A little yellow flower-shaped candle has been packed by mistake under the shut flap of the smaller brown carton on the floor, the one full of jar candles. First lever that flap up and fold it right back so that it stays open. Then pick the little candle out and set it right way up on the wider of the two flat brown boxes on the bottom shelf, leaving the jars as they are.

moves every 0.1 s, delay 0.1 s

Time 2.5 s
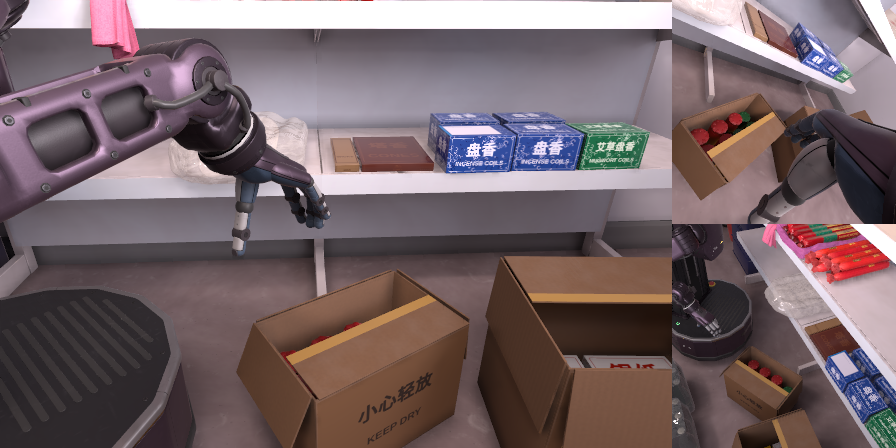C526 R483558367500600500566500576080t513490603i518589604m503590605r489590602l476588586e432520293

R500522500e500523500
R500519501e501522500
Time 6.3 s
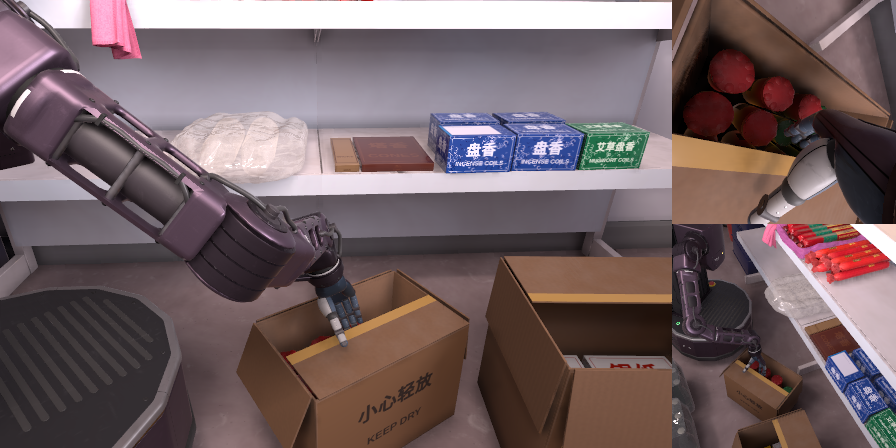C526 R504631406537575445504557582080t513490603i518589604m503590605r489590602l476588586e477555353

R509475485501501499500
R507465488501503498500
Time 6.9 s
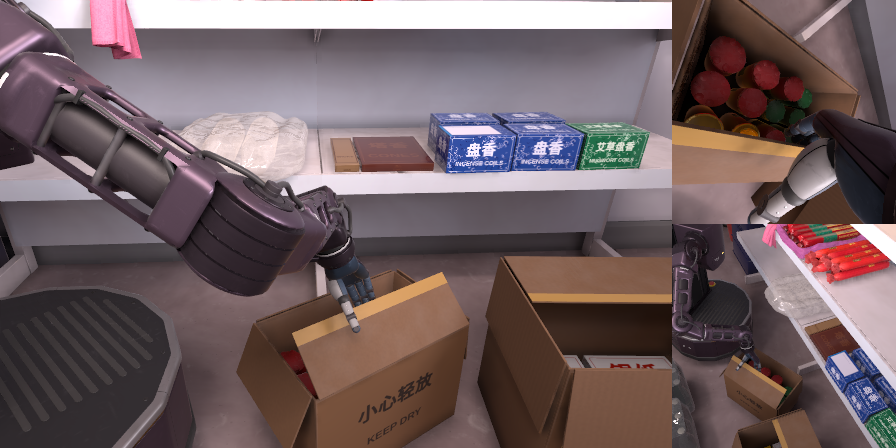C526 R510612396537576447511553584080t513490603i518589604m503590605r490590602l477589585e480544341

R521479458508512495500l498497502
R523490455509512495500
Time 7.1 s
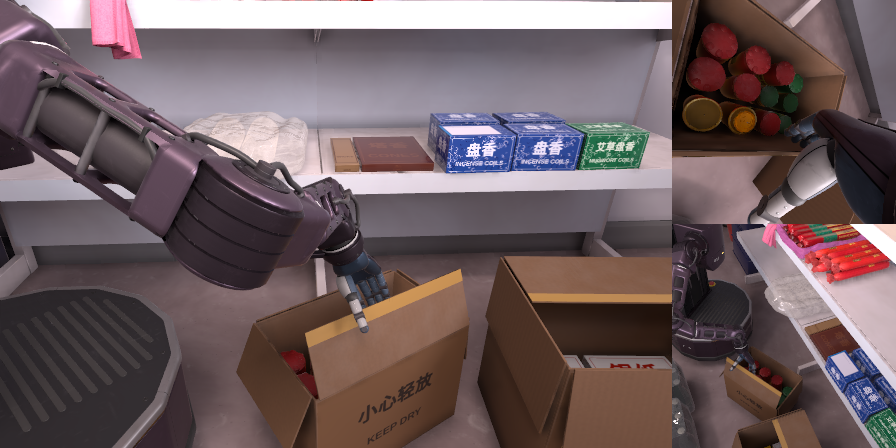C526 R514607389535578448519548585080t513490603i518589604m503590605r490590602l476587586e481538334

R523506455511512496500l500498501
R522519458512511498500l501500500
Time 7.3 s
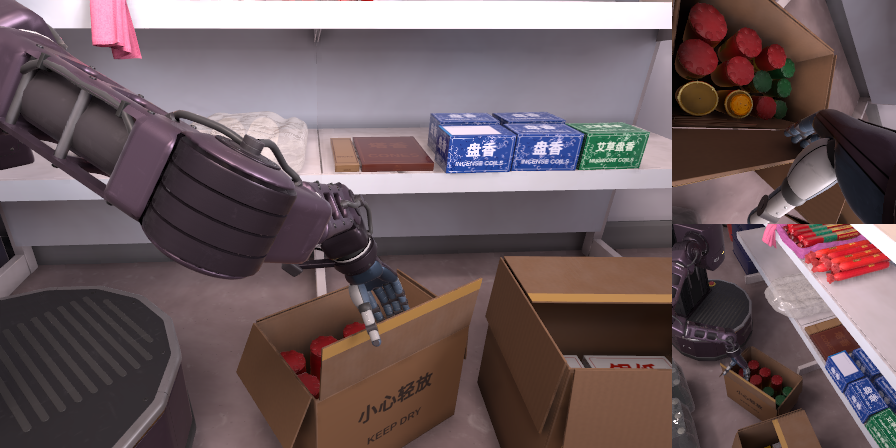C526 R518606380534580450528542586080t513490603i518589604m503590605r490591602l475586587e480531327

R519531464513510500500l501502499
R516539471513510502500l501503498
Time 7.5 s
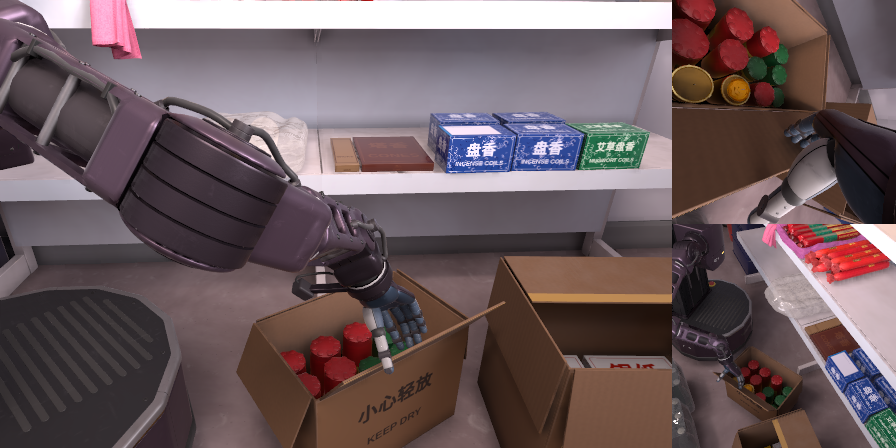C526 R523610372531584455534534588080t513489603i518589604m504590605r490590602l476586587e479527323

R511546480514508504500
R506548488514505506500
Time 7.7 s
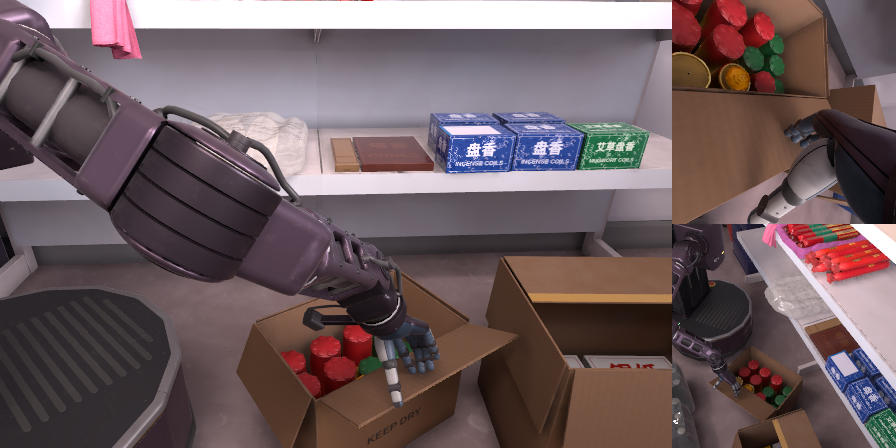C526 R526619367526588461540527588080t513489603i518589604m504590605r490590602l476587586e478528322

R502539495511503505500
R499528501508502504500
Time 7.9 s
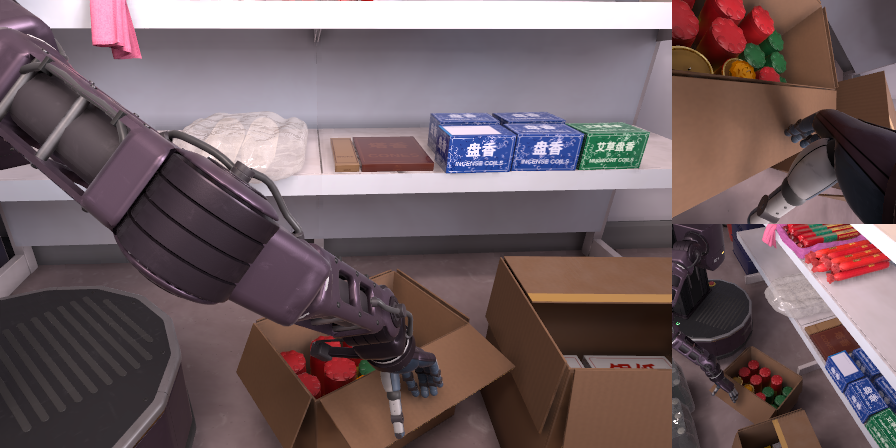C526 R527628365520593469541521589080t513489603i518590604m503590605r490590602l477586587e477534324

R497522504507501503500
R497521505506501503500
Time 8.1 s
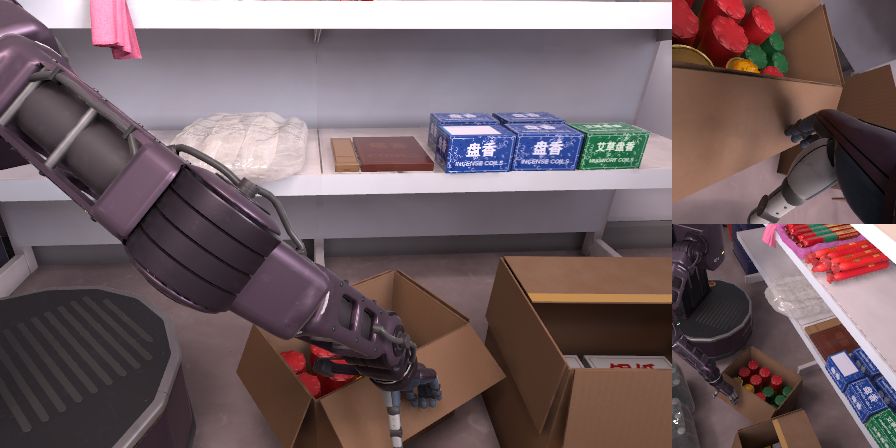C526 R526633366518595473542517589080t513489603i518589604m503590605r490590602l477586587e477538326

R497522507506501503500
R494524513508500505500
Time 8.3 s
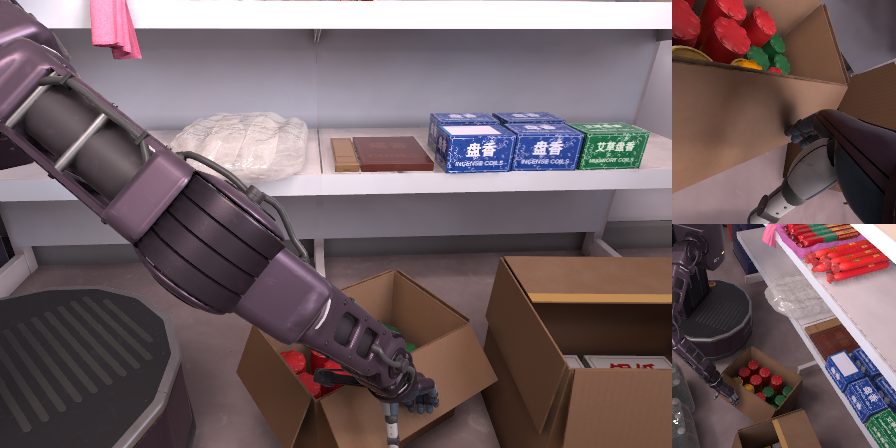C526 R526638367516596477542515590080t513489603i518589604m503590605r490590602l477586587e477540329

R490526517509499506500
R487523517509498506500
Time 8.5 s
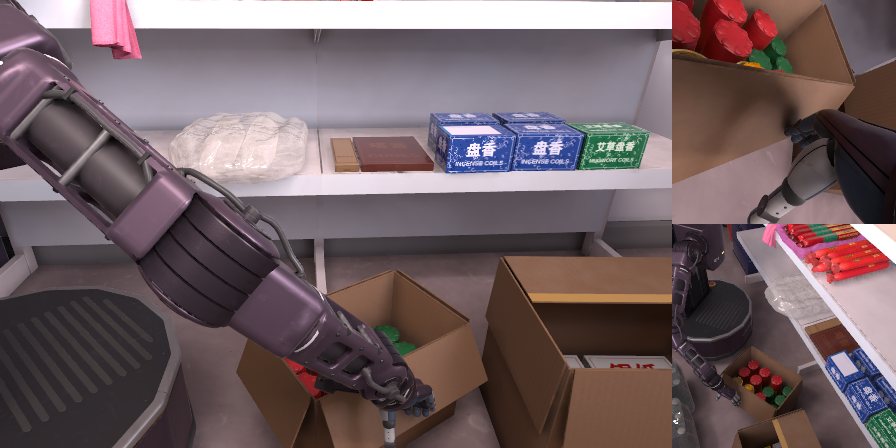C526 R525643370512598483542511590080t513489603i517589604m503590605r490590602l477586587e475545332

R489515515507498504500
R493508509
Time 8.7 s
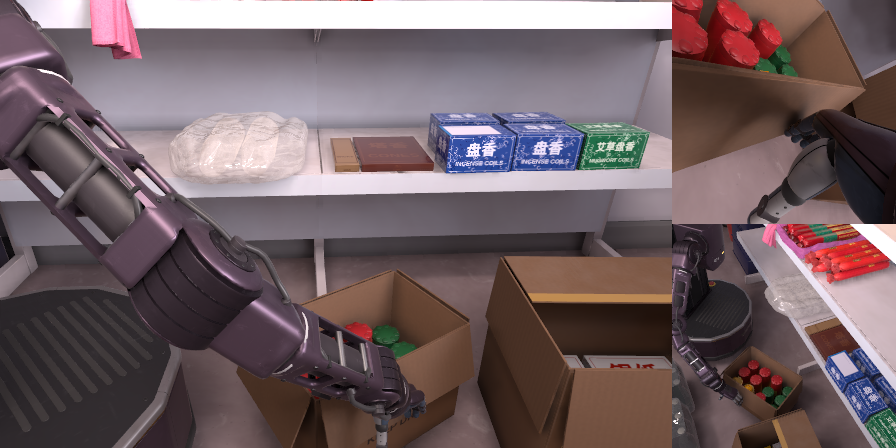C526 R522647373508599488540508591080t513489603i517589604m503590605r490590602l477586587e471553334

hold
hold
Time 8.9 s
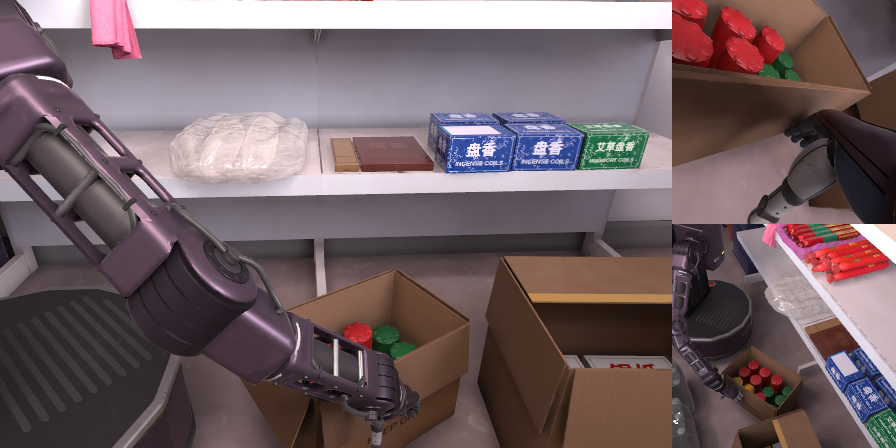C526 R521649374507599491539506592080t513489603i517589604m503590605r490590602l477586587e469556336

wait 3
R500498501
hold
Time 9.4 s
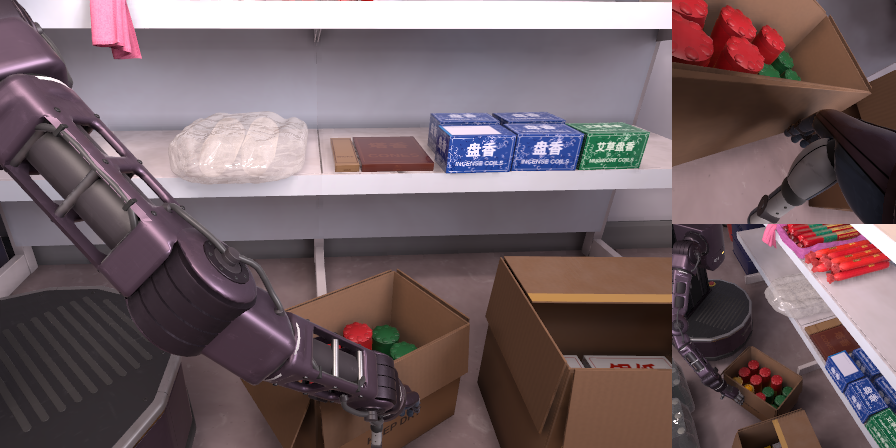C526 R521649374507599490539506592080t513489603i517589604m503590605r490590602l477586587e469556336

hold
hold
